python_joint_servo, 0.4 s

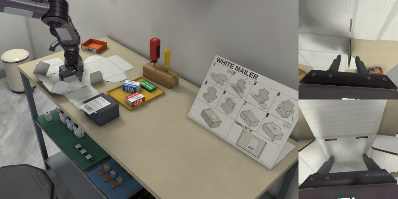R joints 72 18 -126 71 -30 6 58, 470 -48 17, 1 31 -95, -100 1 0, 92. L joints 62 22 -99 64 -39 -28 121, 596 107 53, 41 -3 -91, 3 100 -2, 46. Torso joints 937. Base. Camera -86 -1375 886, 52 63 -58, 78 -63 1
right.servo_j([1.261, 0.307, -2.201, 1.232, -0.527, 0.105, 1.019])
right.gripper.move(0.092)
left.servo_j([1.083, 0.386, -1.732, 1.122, -0.672, -0.484, 2.109])
left.gripper.move(0.046)
torso.move(0.937)
base.move(0.000, 0.000, 0.000)

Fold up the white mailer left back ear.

right.servo_j([1.232, 0.289, -2.214, 1.194, -0.511, 0.108, 1.003])
left.servo_j([1.087, 0.371, -1.732, 1.105, -0.694, -0.496, 2.108])
left.gripper.move(0.034)
torso.move(0.936)
